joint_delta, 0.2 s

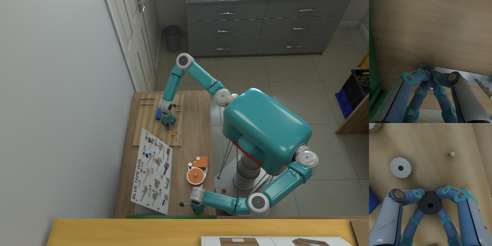R joints 69 110 -102 118 92 -52 -44, 283 -531 22, -1 0 -100, 45 89 0, 28, tips 0 -21 123, 21 0 123, 0 21 123, -21 0 122. L joints 86 17 -84 61 -90 78 -17, 522 22 25, 0 0 -100, 20 -98 0, 1, tips 0 8 123, 8 0 123, 0 -6 122, -6 0 123. Torso joints 405. Camera 773 310 1476, -33 -44 -83, -75 66 -5

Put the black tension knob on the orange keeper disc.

R508509510508507483485485t500512495i486500494m500484493r512500495 L501501500501500500501499t500490495i485500491m500512492r512500492
